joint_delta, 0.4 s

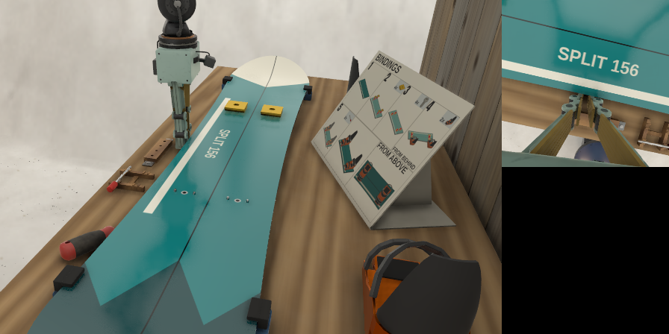R joints 71 42 98 -1 37 16, 296 -778 -6, 0 -5 -100, -100 -7 0, 12. Torso joints 20. Base. Camera -760 -1088 483, 88 11 -46, 15 -99 7

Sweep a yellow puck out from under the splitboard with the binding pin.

R490503493507504458488 B500500500
